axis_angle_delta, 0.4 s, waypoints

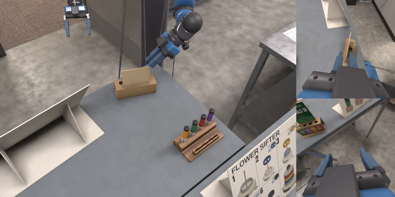R 395 -189 1042, 60 37 -70, 53 -85 0, 88. L 487 215 1092, 46 -54 -71, -76 -65 0, 20. Base. Camera 1242 495 1853, -59 -22 -78, -38 92 2

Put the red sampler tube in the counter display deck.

right position: 0.0 0.0 0.0
left position: 1.1 5.6 1.1; rotation: -0.01 0.00 1.00 24.8; gripper: 2.5
base: 0.0 0.0 0.0
